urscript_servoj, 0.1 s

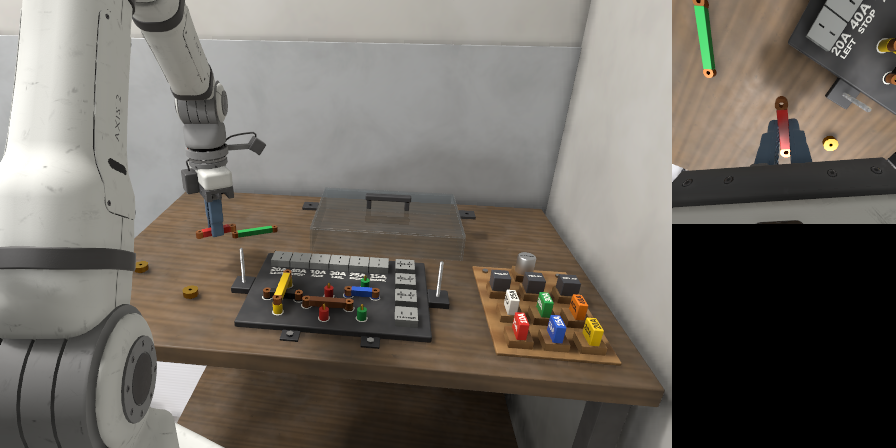R joints -29 25 110 0 46 62, 493 235 79, 0 0 -100, -55 -84 0, 11. Torso joints 469. Base. Camera -94 -317 458, 80 42 -43, 47 -88 1
servoj([-0.4986, 0.4316, 1.9137, -0.0039, 0.7975, 1.0785])
rq_move(230)
set_torso([0.469])
set_base([0.000, 0.000, 0.0000])

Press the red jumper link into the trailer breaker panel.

servoj([-0.4216, 0.3603, 1.9862, -0.0050, 0.7941, 0.8375])
rq_move(255)
